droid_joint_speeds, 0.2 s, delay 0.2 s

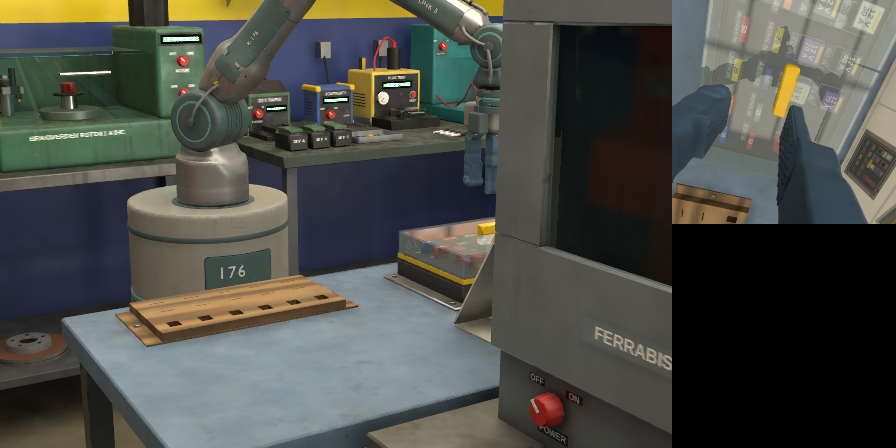R joints -34 34 86 0 59 124, 538 336 174, 0 0 -100, 100 0 0, 42. Torso joints 222. Base. Camera 1811 -702 499, -85 48 -24, 49 87 0

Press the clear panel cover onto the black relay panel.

[-0.01, -0.26, 0.17, 0.00, 0.06, 0.01, 0.50, 0.000, 0.000, 0.000, 0.00]
